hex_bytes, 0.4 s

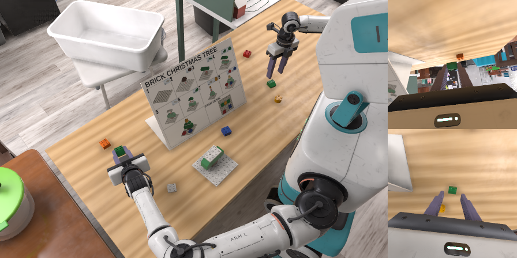R 363 921 959, 0 100 0, 87 0 50, 54. L -275 928 550, -42 50 76, -88 0 -48, 31. Base. Camera 1001, 0 82 58, 100 0 0

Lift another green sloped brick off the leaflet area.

8008008008008008009469205906E2800800800FFF800800800
